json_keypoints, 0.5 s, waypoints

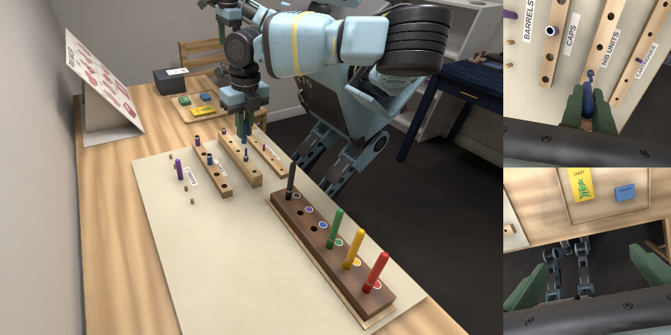R 340 -208 244, 0 0 -100, 0 -100 0, 110. L 479 189 151, 1 0 -100, -100 -8 -1, 13. Base. Camera 759 741 534, -38 -68 -63, -88 47 2
{"right": {"points": [339.6, -207.6, 364.2, 339.7, -142.5, 244.3, 339.6, -272.5, 244.2]}, "left": {"points": [478.2, 189.7, 271.4, 462.5, 187.8, 151.2, 495.8, 190.4, 151.5]}, "base": [0.0, 0.0, 0.000]}

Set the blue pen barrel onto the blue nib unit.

{"right": {"points": [339.9, -207.5, 364.2, 339.9, -142.5, 244.2, 339.9, -272.5, 244.2]}, "left": {"points": [472.4, 190.2, 259.7, 462.5, 188.1, 139.7, 482.3, 190.7, 139.7]}, "base": [0.0, 0.1, 0.000]}
